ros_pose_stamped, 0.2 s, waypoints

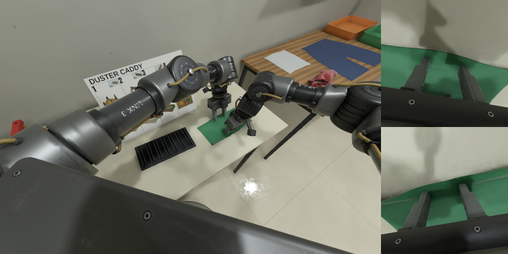R 549 -77 15, 10 11 -99, -71 70 0, 49. L 616 -9 16, -18 -19 -96, 72 -69 0, 48. Head 15 55. Camera 120 18 593, 56 15 -82, 26 -97 0
right_pose: {position: {x: 0.5492, y: -0.0772, z: 0.0152}, orientation: {x: -0.385, y: 0.920, z: 0.031, w: 0.068}}
right_gripper: {position: 0.0486}
left_pose: {position: {x: 0.6155, y: -0.0086, z: 0.0161}, orientation: {x: 0.911, y: 0.389, z: -0.123, w: 0.053}}
left_gripper: {position: 0.0481}
head: {pan: 0.258, tilt: 0.958}

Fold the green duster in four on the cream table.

right_pose: {position: {x: 0.5500, y: -0.0761, z: 0.0131}, orientation: {x: -0.385, y: 0.920, z: 0.032, w: 0.068}}
right_gripper: {position: 0.0385}
left_pose: {position: {x: 0.6162, y: -0.0081, z: 0.0137}, orientation: {x: 0.912, y: 0.389, z: -0.123, w: 0.051}}
left_gripper: {position: 0.0361}
